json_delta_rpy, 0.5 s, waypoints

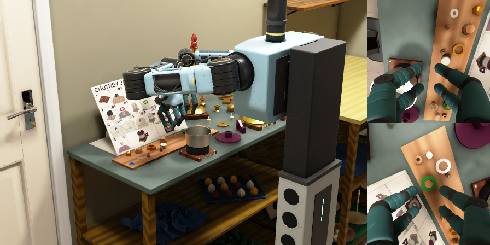R 546 -109 112, 0 0 -100, -92 38 0, 32, tips 19 -24 131, 19 24 131, -19 24 131, -19 -24 131. L 452 71 129, 1 0 -100, 99 10 1, 17, tips 19 16 130, 19 -17 130, -19 -16 130, -19 17 130. Base. Camera -919 1446 887, 64 -67 -36, -73 -69 -1

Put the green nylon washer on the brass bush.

{"right": {"position": {"x": -0.5, "y": 1.3, "z": -48.1}, "rotation": {"roll": 0.0, "pitch": -0.1, "yaw": 0.0}, "thumb": {"thumb_x": 0.0, "thumb_y": 0.2, "thumb_z": -0.3}, "index": {"index_x": 0.0, "index_y": 0.3, "index_z": -0.1}, "middle": {"middle_x": 0.0, "middle_y": 0.1, "middle_z": -0.1}, "ring": {"ring_x": 0.0, "ring_y": -0.1, "ring_z": -0.1}}, "left": {"position": {"x": 28.9, "y": 27.8, "z": -0.3}, "rotation": {"roll": 0.0, "pitch": 0.2, "yaw": 17.6}, "grip": 0.17, "thumb": {"thumb_x": 0.0, "thumb_y": 1.3, "thumb_z": 0.7}, "index": {"index_x": 0.0, "index_y": -1.3, "index_z": 1.0}, "middle": {"middle_x": 0.0, "middle_y": -2.0, "middle_z": 1.0}, "ring": {"ring_x": 0.0, "ring_y": 1.3, "ring_z": 1.0}}, "base": {"forward": 0.2, "left": 0.1, "turn_left": 0.0}}
